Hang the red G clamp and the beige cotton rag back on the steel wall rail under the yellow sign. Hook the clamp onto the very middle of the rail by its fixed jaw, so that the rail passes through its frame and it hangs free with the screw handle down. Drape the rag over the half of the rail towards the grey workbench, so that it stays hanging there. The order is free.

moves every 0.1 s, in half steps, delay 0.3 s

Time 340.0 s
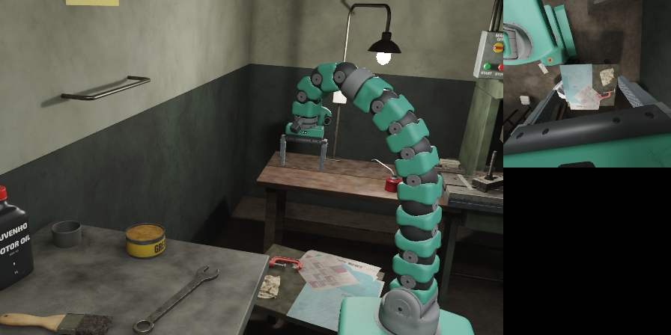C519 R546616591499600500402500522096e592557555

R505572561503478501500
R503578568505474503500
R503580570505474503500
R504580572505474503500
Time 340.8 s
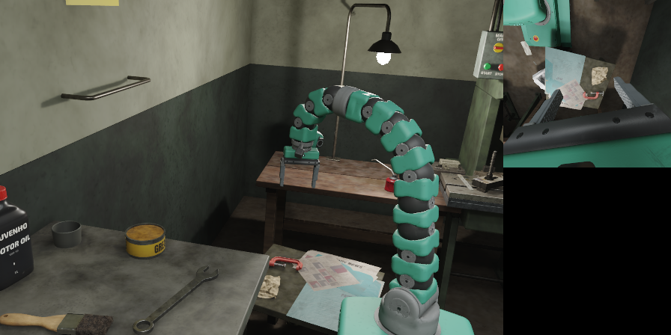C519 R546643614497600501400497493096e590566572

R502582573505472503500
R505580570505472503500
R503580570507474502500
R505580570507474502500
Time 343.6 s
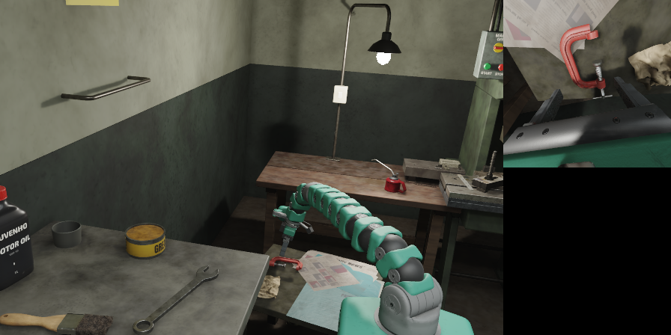C519 R550756711480598505476500403096e578668654

hold
R500496500
hold
R499496498
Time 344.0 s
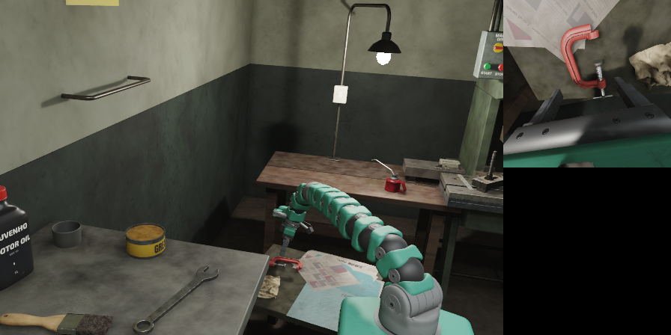C519 R550756711480598505476500403096e578667654

hold
hold
R498522501499498498500
R496544501499498496500
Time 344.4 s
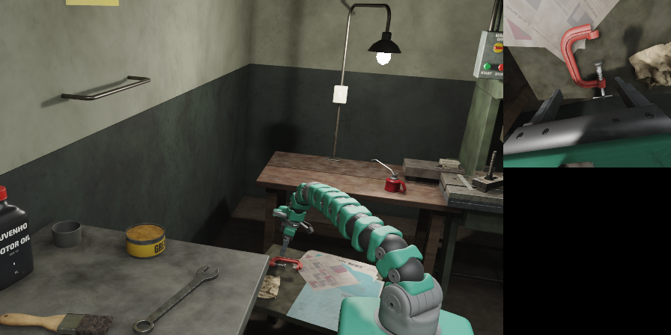C519 R550755711480598505476500403096e578667654

R496554499499500496500
R494544500499500496500
R493538498
R492534500
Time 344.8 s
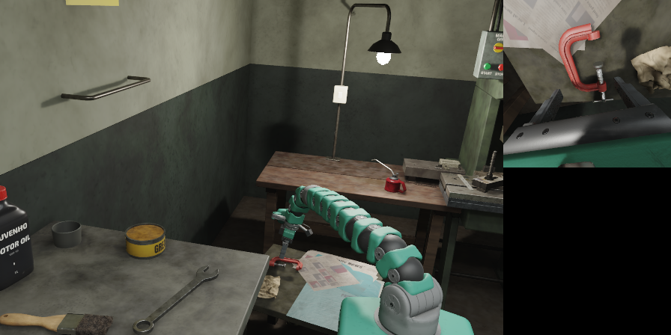C519 R549761711482598504477500403096e578673654

R492528500
R494530500e508530506
R496516501e511514507
Re503504501
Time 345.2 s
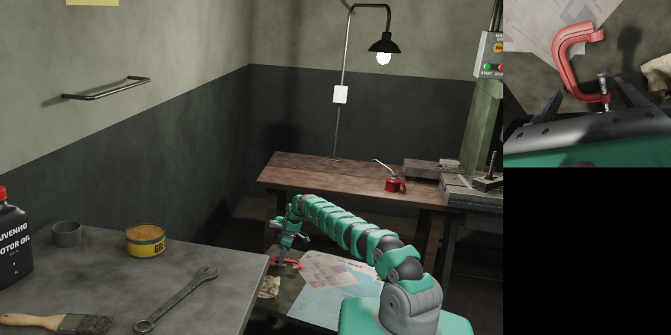C519 R548770711484599503477500403096e576684655

R498494501501500502500
R501496502501500502460
R500496500500500500460
R499496498500500500460
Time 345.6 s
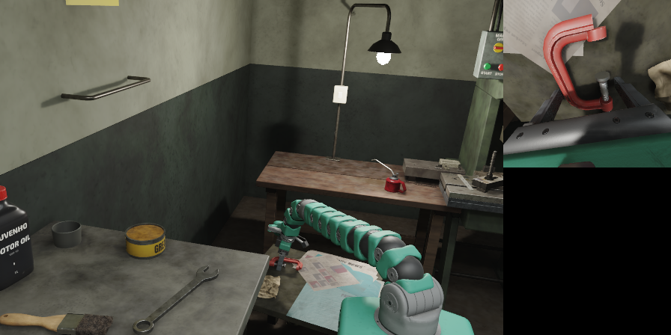C519 R547774711484599504477500403096e577689655

R500496500500500500490
R500496500500500500490
R500496500500500500490
hold
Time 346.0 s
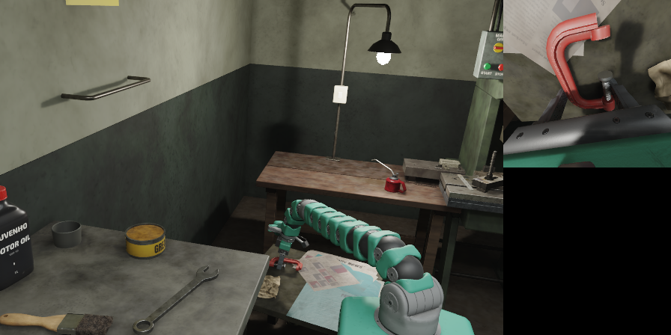C519 R547774711483598504477500403076e577689655

hold
hold
hold
R500494500
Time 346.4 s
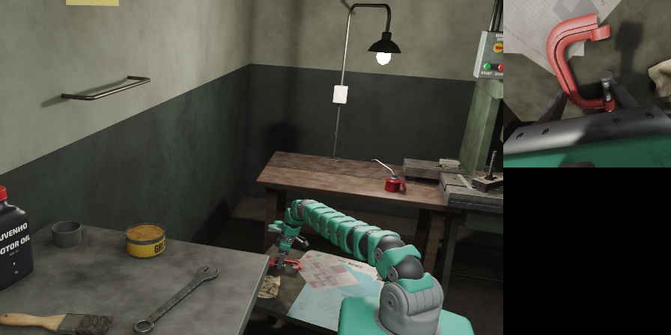C519 R547774711483599503477499403076e577689655

R500490500
R500482500e499482498
R500472500e502474499
R500466500e501468497
R500460500e499464498
R500454500e499456498
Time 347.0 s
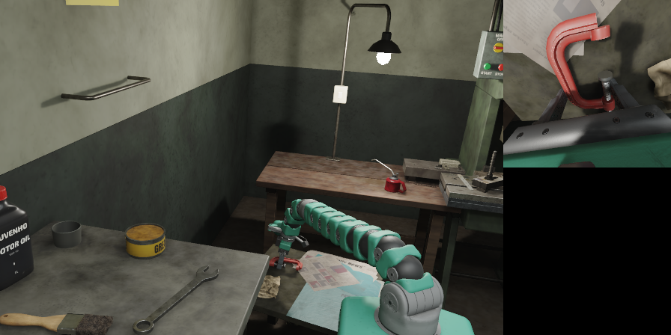C519 R547773711483599503477499403076e577688655

R500450500e500454500
R499462498e499466498
R501466497e499470498
R501468497e501468497
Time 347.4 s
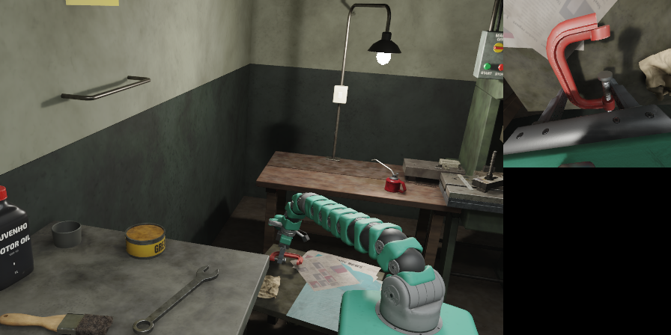C519 R547764711483598504477500403076e577677655

R500460500e502466499
R499458498e499462498
R500456500e499460498
R500470500e501472497
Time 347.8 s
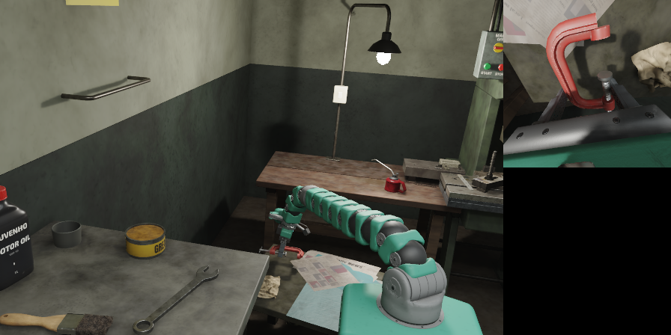C519 R547758711483598504477500403076e577672655

R501466497e503470501
R501458497e499462498
R500452500e499458498
R500458500e499462498
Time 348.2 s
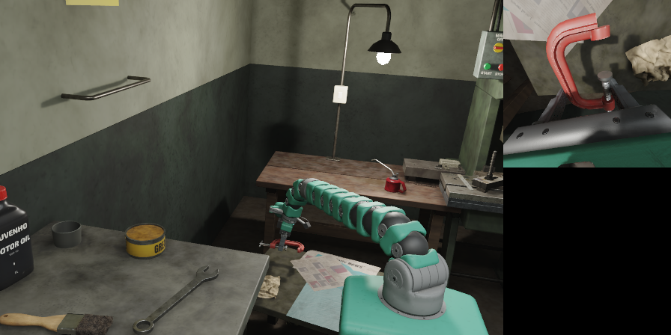C519 R547751711483598504477500403076e577665655

R500464500e501466497
R499460498e499464498
R500456500500500500500e501458497
R500450500e503456501
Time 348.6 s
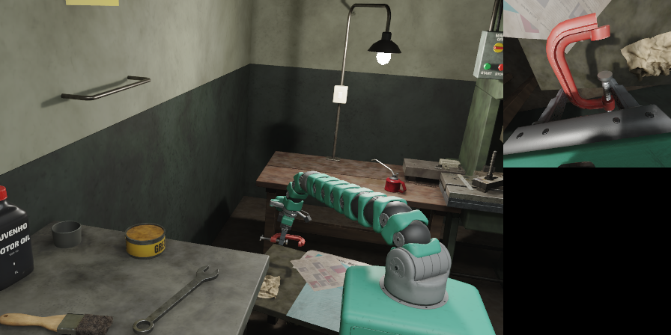C519 R547743711483598504477500403076e577657655

R502450499e499454498
R499450498e499454498
R499450498e500454500
R501456497e500462500
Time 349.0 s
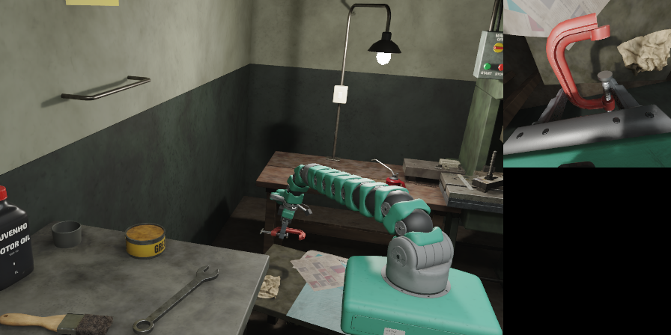C519 R547735711483598504477500403076e577649655

R499454498e500460500
R500454500e499458498
R500452500e501458497
R499452498e500456500
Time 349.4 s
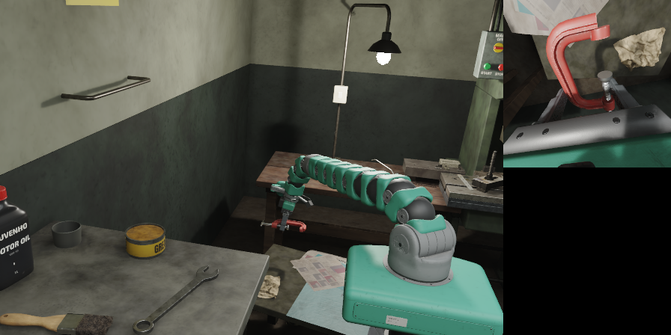C519 R547725711483598504477500403076e577639655

R502456499e502460499
R501454497e500460500
R499452498e500456500
R499452498e500458500
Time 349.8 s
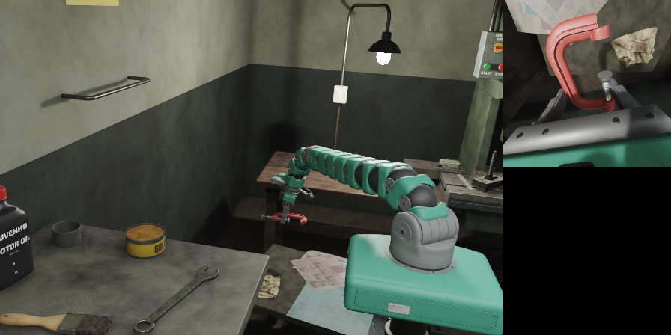C519 R547716711483598504477500403076e577630655

R502454499e500460500
R500456500e499462498
R499456498e500460500
R499452498e500456500
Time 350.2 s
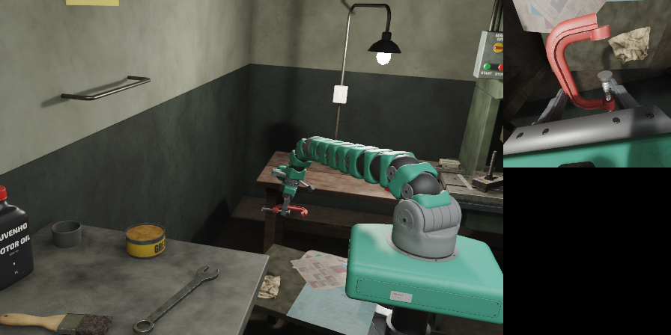C519 R547707711483598504477500403076e577621655

R500452500e502456499
R499452498e500458500
R501452497e500456500
R499448498e500452500
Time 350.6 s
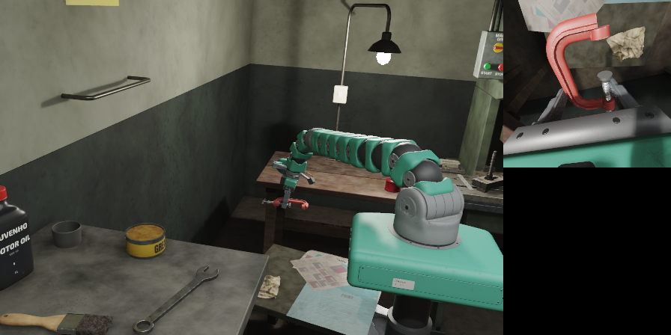C519 R547697711483598504477500403076e577610655

R500452500e500460500
R501456497e500462500
R501458497e500462500
R500458500e499464498
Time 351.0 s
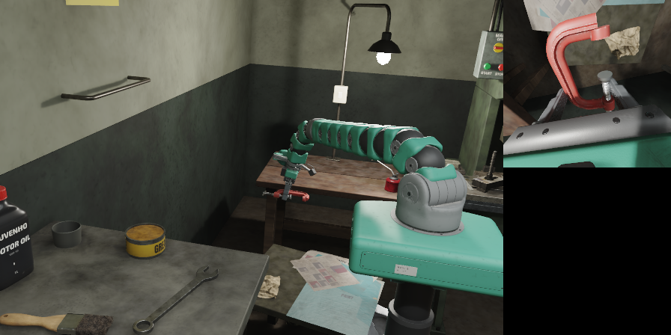C519 R547689711483598504477500403076e577603655

R500464500e499472498
R499470498e500476500
R499476498e500480500
R500484500
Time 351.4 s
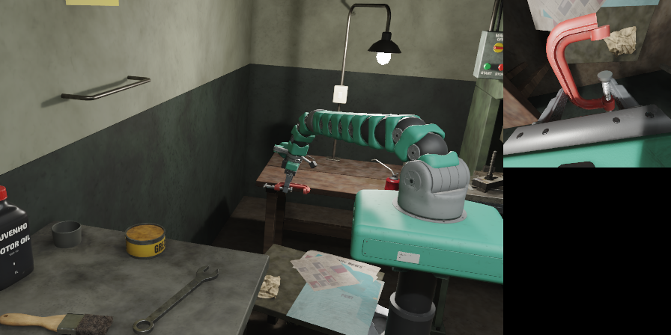C519 R547681711483598504477500403076e577595655

R500486500
hold
hold
hold
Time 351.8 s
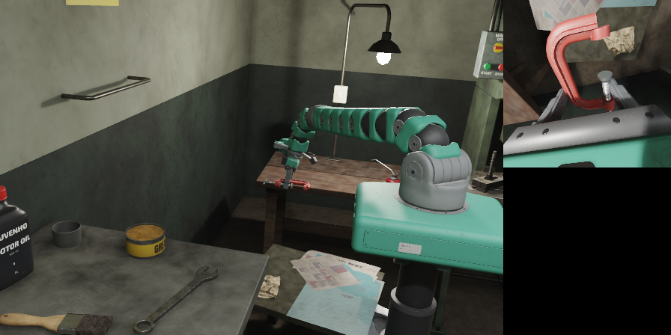C519 R547678711483598504477500403076e577592655

R489484485496504499500
R477474465489510499500
R464462446482518497500
R458458432476522497500
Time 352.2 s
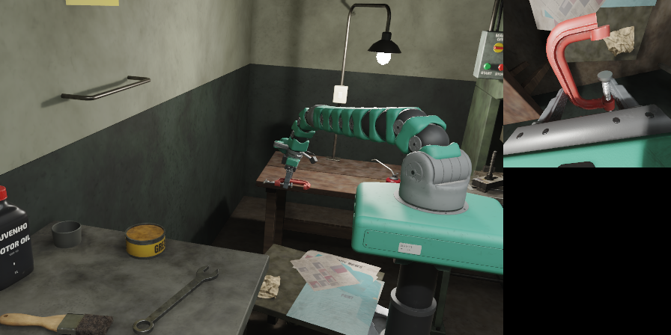C519 R547677711483598504477500403076e577591655

R449452424472524498500
R448448420472526496500
R450450419472526496500
R447450418472526496500
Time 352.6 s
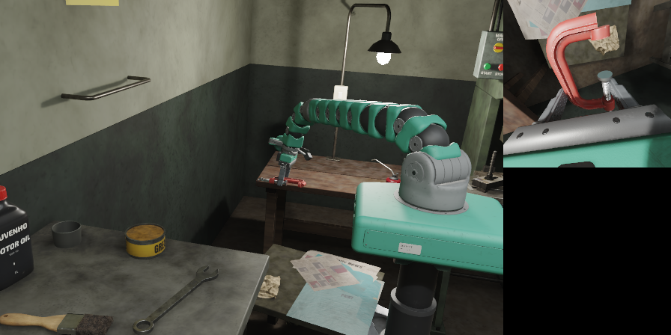C519 R540671701484598494465488407076e572583653

R447448418472526496500
R446448421472526498500
R448450420470526499500
R447448418470526497500
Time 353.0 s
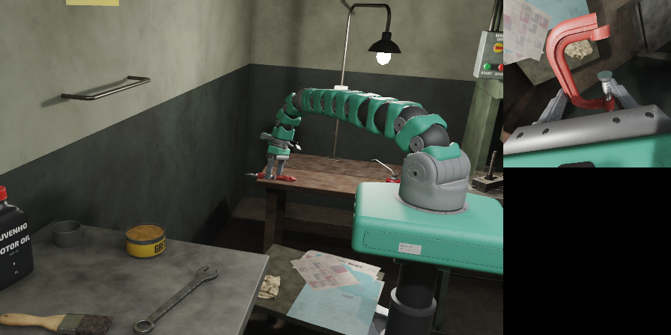C519 R529661683483596477447471420076e565574649

R446448421472524496500
R442446422472524498500
R441448424470526499500
R441448424470526499500
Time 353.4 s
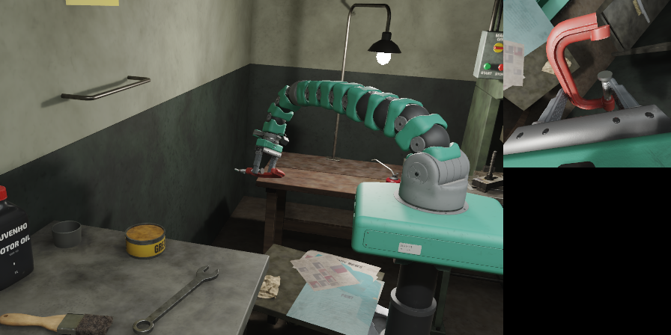C519 R517651666478590462433458439076e560566645

R441448424472526498500
R439448425472526496500
R436446430472526496500
R434448431470526499500
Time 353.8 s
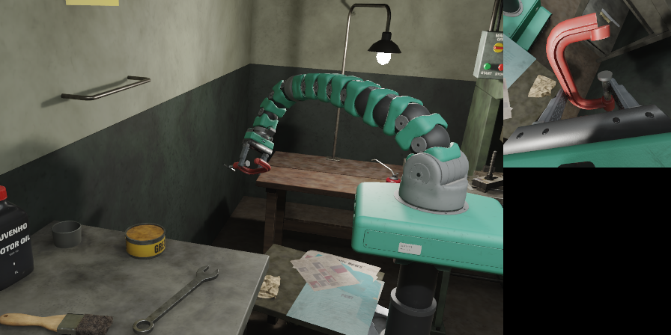C519 R504641650470581449422448464076e556560641

R435448432470526499500
R431448434472526498500
R428446437472526498500
R426446437472526498500
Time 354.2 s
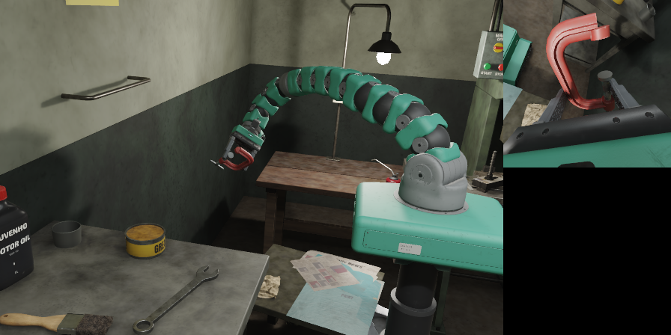C519 R490631634461570440417446491076e551555635

R426448437472524498500
R425448440473526500500
R421446443473526500500
R421446443472526498500
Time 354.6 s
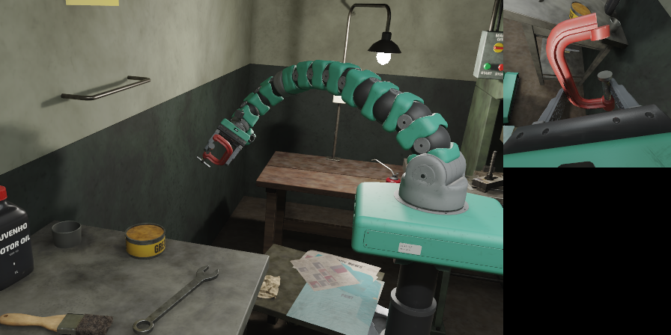C519 R474620621450558436417448519076e546551629

R420446445472526498500
R421446447472526498500
R421448447472526498500
R421450447472528498500
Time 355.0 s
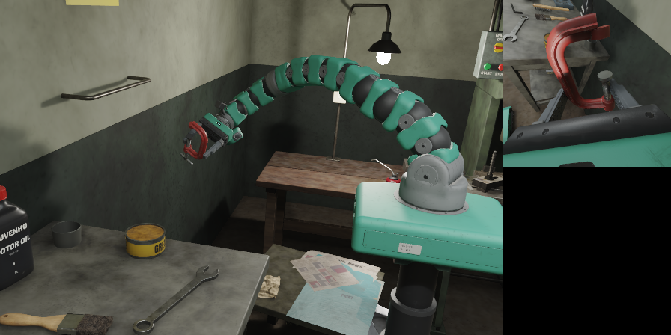C519 R457609608438545436422456544076e540548621

R420450445473526500500
R419448448473526500500
R419446450472526498500
R419444450472528498500
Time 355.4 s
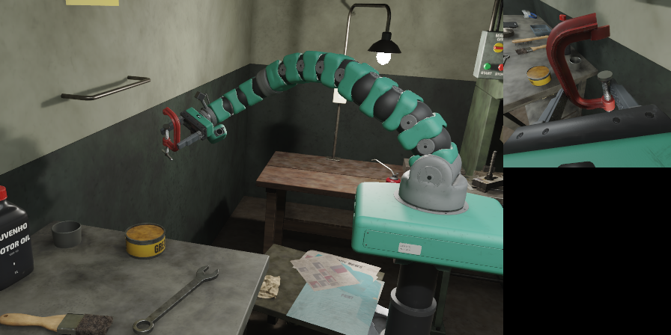C519 R440599597427534441432469567076e533545610

R421446449475528500500
R428452451477524501500
R444460461479520500500
R460472473485516500500
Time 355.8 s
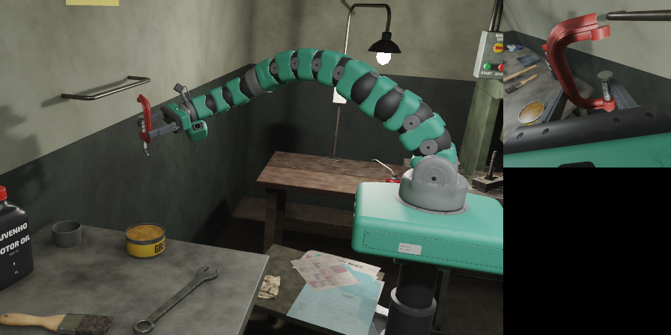C519 R422589586416524451447487584076e525542597

R481482485
R494492495498502501500
hold
R500496500
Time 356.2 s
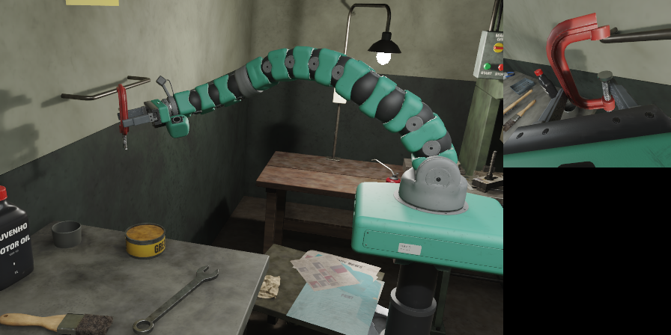C519 R410581577410518461460500592076e519540586

hold
hold
R480492508
R457490516499500503500
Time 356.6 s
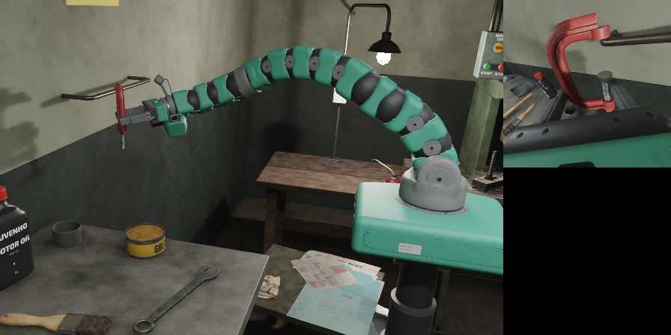C519 R409580577410518461461501592076e519540585

R446492521499500504500
R448492522
R450498520
R454504514499500504500
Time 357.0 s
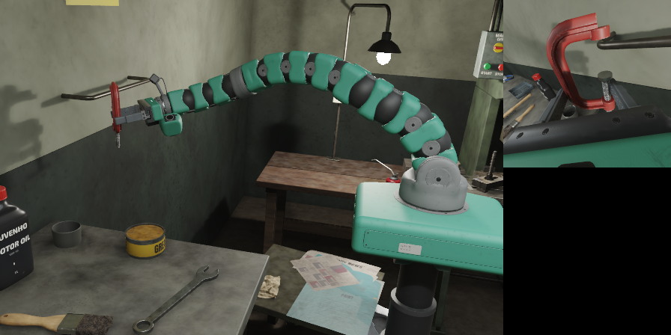C519 R404580578410518461460501592076e515544585

R464506511
R473512508
R487512504
R492514502
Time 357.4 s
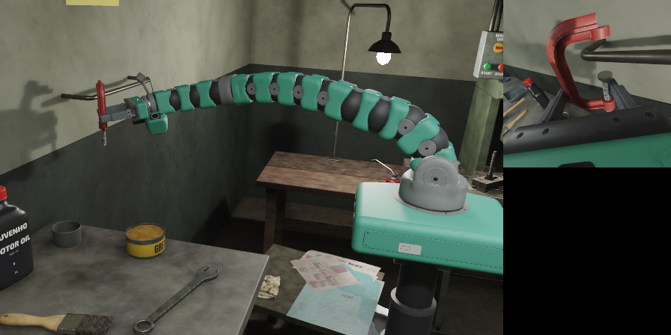C519 R393580582410517461460500592076e508557588

R498508501
hold
hold
hold
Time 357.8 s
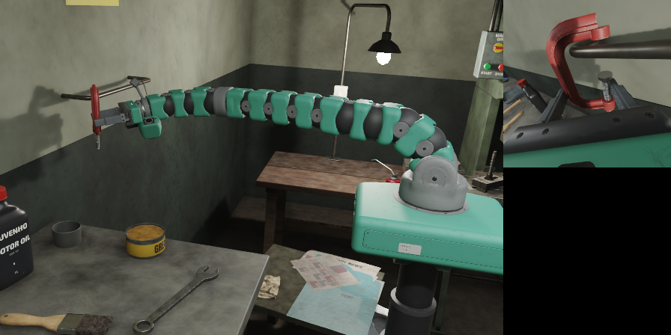C519 R389584583409516461460500592076e505569589

R500498500
R498500501500502500500
hold
R499498498500500500534
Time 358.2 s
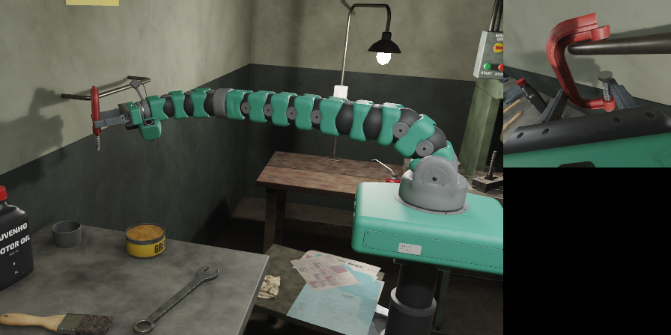C519 R389585583409516461460500592076e505569589

hold
hold
hold
R500500500
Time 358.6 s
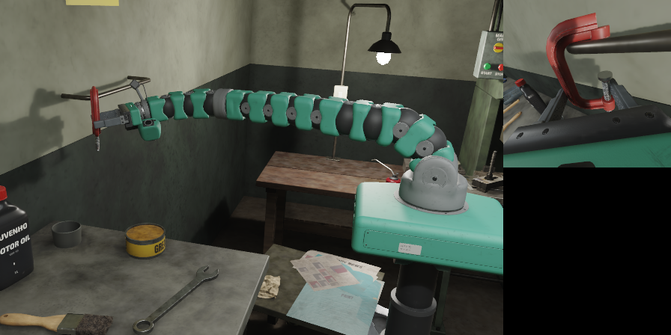C519 R389585584409516461461500592076e505569588

hold
R503498501
R518496509e509470495
R534492516e519448494
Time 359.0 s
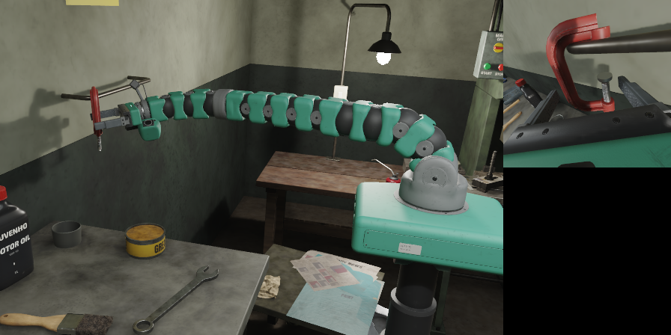C519 R388585584409516461461500592110e505570588

R545488515499502498500e528436495
R542482514502506499496e532432494
R528482504502512499500
R511482496500518500494
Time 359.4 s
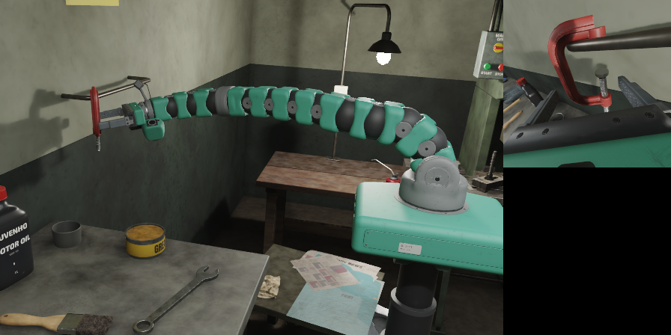C519 R392585586409515462461500592110e507564588

R501482491500522500500
R497484490500522500500
R495484489500522500500
R493482490502522499496
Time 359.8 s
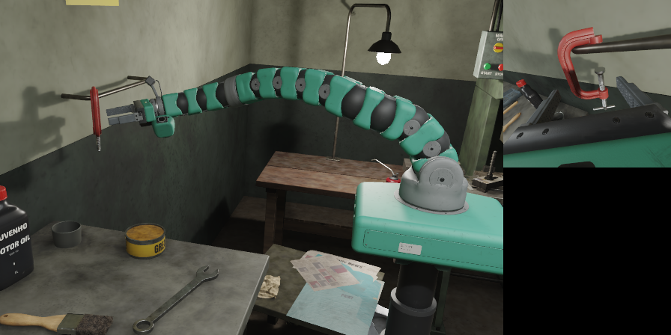C519 R398581588405514472472500596104e513549582

R495486489502522499500
R495486489500522500500
R495484491500522500500
R497484490500520500500
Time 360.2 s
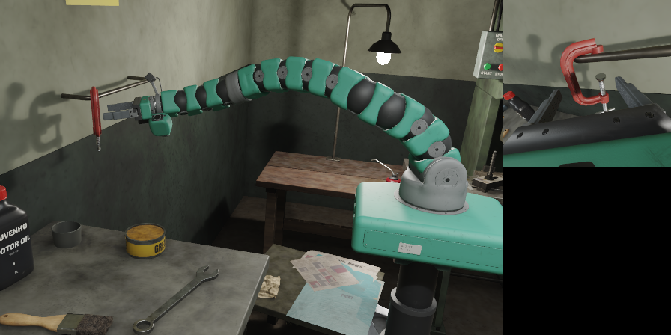C519 R397578585402514488487500599100e514545573

hold
R499496498500504500497
R498498501500502500497
R499498498500500500497
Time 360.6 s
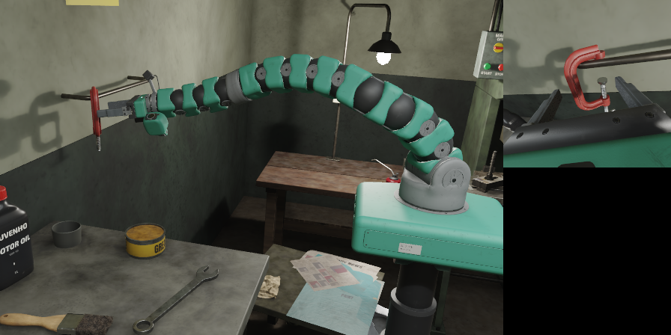C519 R397576584401514501501500600100e515544565

hold
hold
hold
R487498500
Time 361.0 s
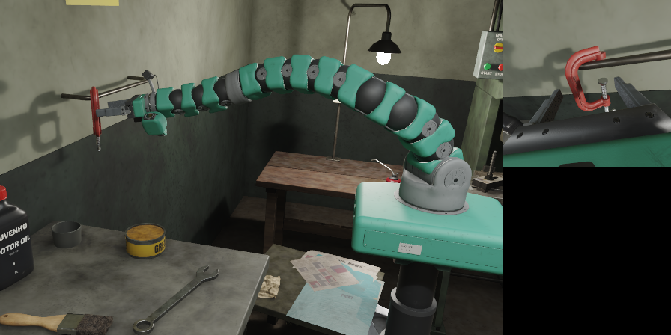C519 R397576584401514502502500600097e515544564

R477500499501502502500
R470504499
R475500500500500500479
R490500507500500500500
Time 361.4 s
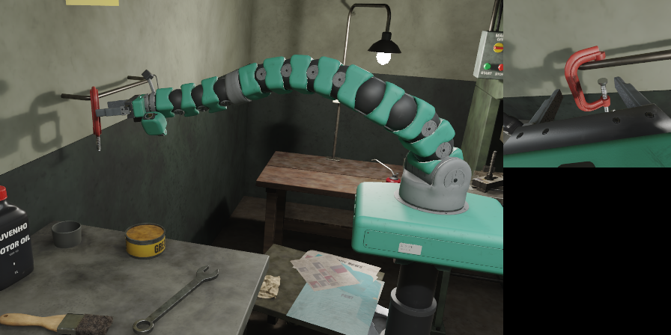C519 R395576584401514502502500600097e512546563

R507500515500500500460
R514498517500500500472
R514498523498500501475
R514496519
